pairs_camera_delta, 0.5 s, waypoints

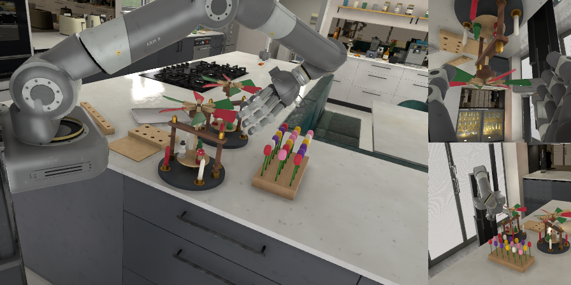R 103 -94 940, -79 54 29, -5 42 -91, 136, tips 0 -81 176, 30 78 178, 0 79 179, -30 78 178. Base. Camera 569, 14 -89 -43

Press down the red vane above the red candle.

position x=-49 y=-61 z=-6 rotation rx=+0.0 ry=+5.7 rz=-17.3 grip=-33 thumb thumb_x=+0 thumb_y=+13 thumb_z=+0 index index_x=+0 index_y=-23 index_z=+0 middle middle_x=+0 middle_y=-22 middle_z=-1 ring ring_x=+0 ring_y=-23 ring_z=+0 | base forward=+0 left=+0 turn_left=+0.0
